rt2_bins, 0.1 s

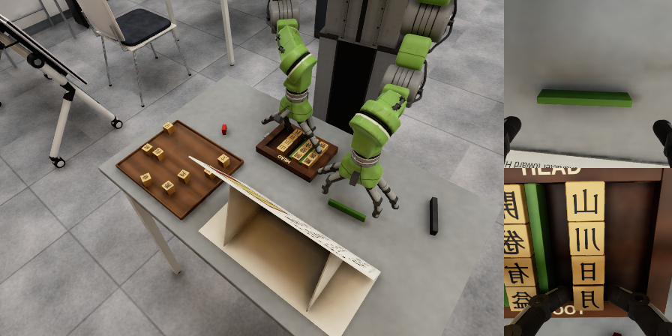R 319 -34 40, 2 0 -100, -14 -99 0, 126, tips 18 -100 130, 18 104 128, -18 24 146, -18 -24 147. L 461 206 63, 0 0 -100, 4 100 0, 126, tips 18 99 131, 18 -103 128, -18 -67 147, -18 67 147. Base. Camera 986 284 782, -51 -38 -77, -53 85 -6

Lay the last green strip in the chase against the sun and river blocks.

0 128 128 132 128 128 128 0 128 128 128 128 128 128 128 128 128 128 127 128 127 127 124 129 127 126 0 128 128 128 128 128 128 128 128 128 128 128 128 128 128 128
